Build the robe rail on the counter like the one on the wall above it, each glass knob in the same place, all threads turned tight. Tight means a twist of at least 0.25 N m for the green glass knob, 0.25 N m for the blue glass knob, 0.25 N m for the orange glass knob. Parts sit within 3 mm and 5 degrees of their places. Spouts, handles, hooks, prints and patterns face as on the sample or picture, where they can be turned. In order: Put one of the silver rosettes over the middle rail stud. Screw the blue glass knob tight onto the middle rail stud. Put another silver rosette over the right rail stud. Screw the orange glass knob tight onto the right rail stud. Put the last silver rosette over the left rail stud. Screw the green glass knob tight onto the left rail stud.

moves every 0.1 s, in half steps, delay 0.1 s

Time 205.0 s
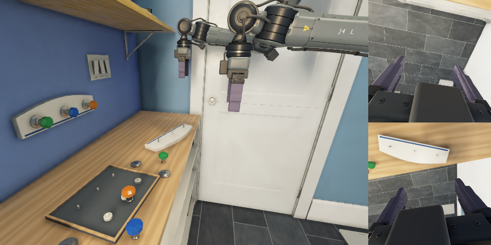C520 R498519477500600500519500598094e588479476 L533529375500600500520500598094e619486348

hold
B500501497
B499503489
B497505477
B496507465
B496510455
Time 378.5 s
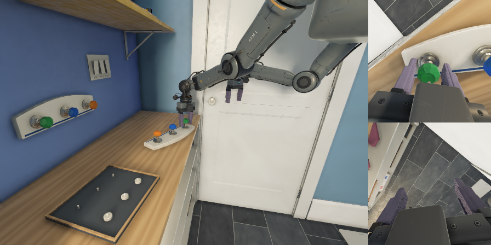C520 R577560521500600500583500556094e639520456 L502587488500600500417500445049e546501421

hold
L500500500500500500477
L500500500
L501500502
hold
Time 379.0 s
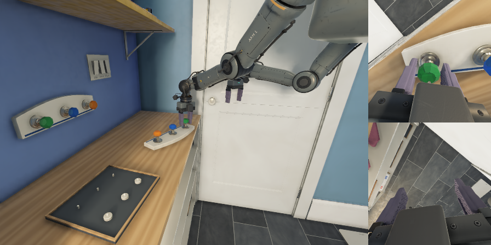C520 R577560521500600500583500556094e639520456 L502587488500600500417500445040e546501421

hold
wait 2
L500502500500546500500
L500504500500590500500
L499504498500604500500
L501506497500606500500
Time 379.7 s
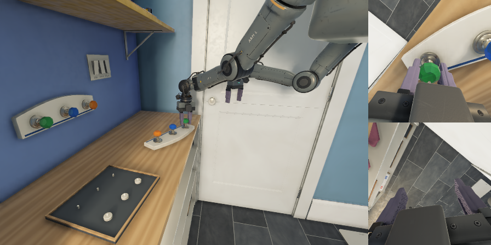C520 R577560521500600500583500556094e639520456 L502587489500600500403500475036e546503419

L501506497500606500500e486524467
L501506497500606500500
L501506497500608500500
L501506497500608500500
L501506497500606500500
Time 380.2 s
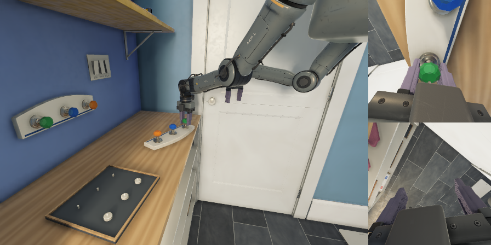C520 R577560521500600500583500556094e639519456 L502587489500600500427500569036e542508411

L502506496500606500500
L502506496500606500500
L502506495500606500500
L500506496500608500500
L500506496500606500500e467484503
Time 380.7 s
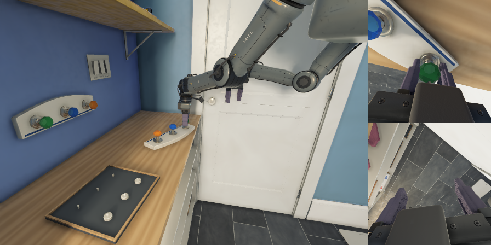C520 R577560521500600500583500556094e640520456 L502587489500600500519500598036e537508409

L500506496500606500500
L500506496500606500500
L500506496500606500500
L500506496500608500500
L500506496500606500500
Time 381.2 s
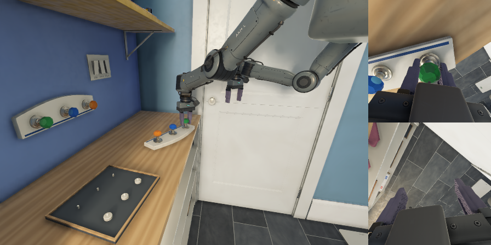C520 R577560521500600500583500556094e640520456 L502587489500600500589500545036e529502412

L500506496500606500500
L500506496500606500500
L500506496500606500500
L500506496500606500500
L500506496500606500500
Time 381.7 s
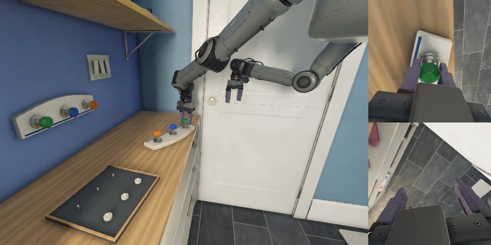C520 R577560521500600500583500556094e640520456 L502587489500600500580500440036e524494417

L500506496500606500500
L500506496500606500500
L500506496500606500500
L500506496500598500500
L498506497500560500500
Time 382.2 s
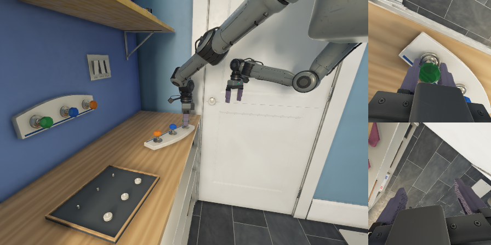C520 R577560521500600500583500556094e639520456 L502587489500600500491500400036e524487422

L498506497500522500500
hold
hold
L500506496500498500513
hold
